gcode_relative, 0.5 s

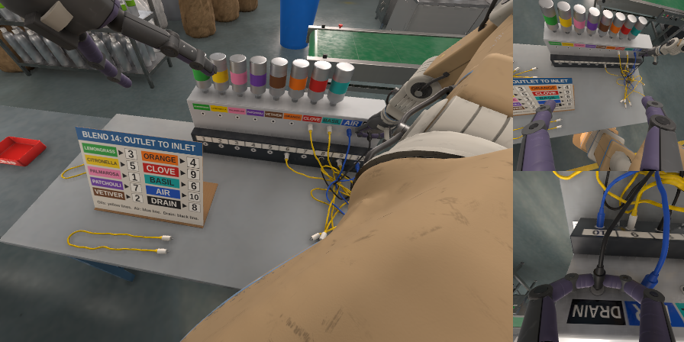R 180 -743 175, 23 -32 -92, 81 58 0, 9, tips 0 -13 129, 0 13 129. L 366 -166 555, 11 -57 -82, -83 -51 25, 126, tips 0 75 146, 0 -74 147. Base. Head -45 52. Camera 67 -58 704, 43 -43 -79, -71 -71 0

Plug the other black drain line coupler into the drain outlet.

T1 G91 G1 X5.7 Y-7.7 Z1.2 A1.7 B1.1 C1.6 S0.0
T2 G91 G1 X-0.4 Y0.5 Z0.3
